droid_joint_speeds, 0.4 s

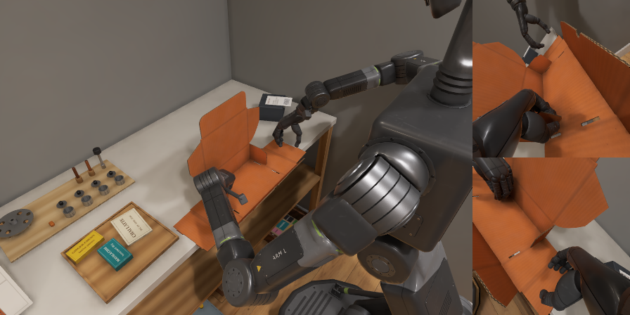R joints 60 58 -82 106 56 -50 35, 440 -223 888, -15 1 -99, 92 37 -13, 47, tips 15 18 124, 21 79 125, 4 82 125, -12 82 122, -27 85 109. L joints 27 25 -35 88 57 -58 -55, 491 98 839, 29 -1 -96, -24 97 -8, 0, tips 18 -38 124, 23 -50 125, 5 -49 124, -12 -48 121, -27 -50 108. Torso joints 380. Base. Camera -68 613 1639, 53 -56 -64, -75 -66 -5

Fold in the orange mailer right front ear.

[0.01, 0.03, -0.06, 0.16, -0.24, -0.18, 0.42, 0.48, 0.000, 0.000, 0.000, 0.000, 0.000, 0.000, 0.000, -0.004, 0.001, 0.000, 0.000, 0.000, 0.000, -0.003, 0.001, 0.00, 0.00, 0.00, -0.01, 0.00, 0.00, 0.00, 1.00, 0.000, 0.000, 0.000, 0.000, 0.000, 0.000, 0.000, 0.000, 0.000, 0.000, 0.000, 0.000, 0.000, 0.000, 0.000, 0.001, 0.000, 0.000, 0.000]
